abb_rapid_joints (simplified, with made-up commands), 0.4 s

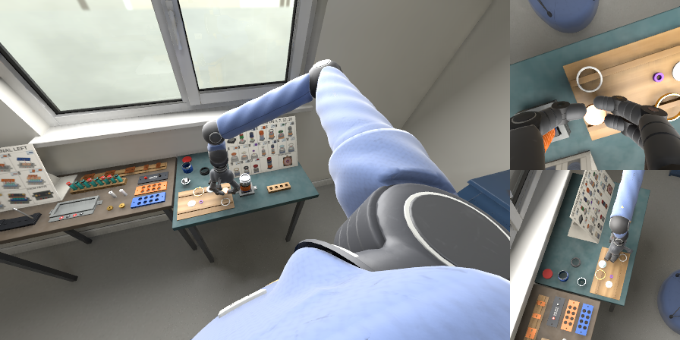R joints 93 44 -114 116 -68 -9 112, 645 -223 38, 2 2 -100, 66 75 3, 18, tips 0 -24 158, 15 7 159, -15 26 161. Torso joints 662. Head -35 46. Camera 123 -52 758, 57 -39 -72, -57 -82 0
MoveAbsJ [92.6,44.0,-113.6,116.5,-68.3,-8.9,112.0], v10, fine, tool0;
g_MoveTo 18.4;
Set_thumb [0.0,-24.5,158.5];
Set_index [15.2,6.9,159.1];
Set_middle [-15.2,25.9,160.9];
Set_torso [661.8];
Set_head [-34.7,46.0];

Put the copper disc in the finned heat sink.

MoveAbsJ [101.8,48.1,-113.5,121.1,-72.4,-1.1,87.6], v300, fine, tool0;
g_MoveTo 3.4;
Set_thumb [0.0,-21.4,157.1];
Set_index [15.2,7.5,159.1];
Set_middle [-15.2,21.4,159.0];
Set_torso [660.5];
Set_head [-34.6,46.0];
